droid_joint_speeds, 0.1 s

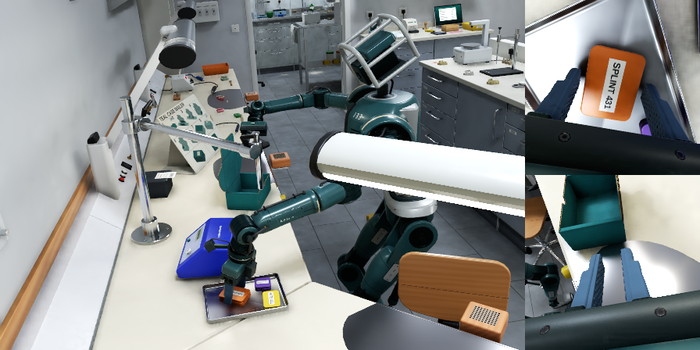R joints 81 60 -83 79 141 -66 -77, 539 -233 1015, 13 84 -52, 99 -15 1, 20. L joints 86 63 -99 39 109 -72 -49, 517 617 900, 22 -9 -97, -37 -93 0, 68. Torso joints 384. Base. Camera 300 1735 1715, 9 -92 -39, -99 -6 -8

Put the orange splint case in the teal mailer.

[0.00, 0.00, 0.00, 0.00, 0.00, 0.00, 0.00, 0.81, 0.00, 0.00, 0.00, 0.00, 0.00, 0.00, 0.00, 0.38, 0.000, 0.000, 0.000, 0.00]
